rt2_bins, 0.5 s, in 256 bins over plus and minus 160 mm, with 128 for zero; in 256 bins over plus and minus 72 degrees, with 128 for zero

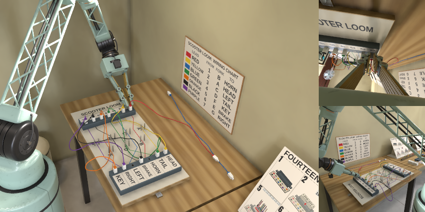R 603 -157 74, -48 -62 -62, 79 -61 0, 12. Camera -566 -784 1029, 75 30 -59, 39 -92 4

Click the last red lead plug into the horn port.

0 128 128 128 128 128 128 220
